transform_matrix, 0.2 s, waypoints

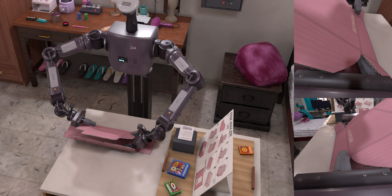R 482 -106 49, -1 97 -25, 100 2 2, 0. L 535 113 17, 0 -87 -50, -100 0 0, 73. Base. Camera 1827 581 1450, -75 -20 -63, -27 96 1
right matrix: -0.029 1.000 -0.012 0.482 0.247 0.019 0.969 -0.106 0.969 0.025 -0.247 0.049; gripper: 0.000
left matrix: -0.002 -1.000 0.004 0.535 -0.496 -0.002 -0.869 0.113 0.869 -0.003 -0.496 0.017; gripper: 0.073
base: 0.000 0.000 0.000

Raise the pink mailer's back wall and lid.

right matrix: -0.004 1.000 -0.001 0.476 0.270 0.002 0.963 -0.109 0.963 0.004 -0.270 0.050; gripper: 0.001
left matrix: 0.003 -1.000 0.009 0.533 -0.533 -0.009 -0.846 0.116 0.846 -0.002 -0.533 -0.004
base: 0.000 0.000 0.001
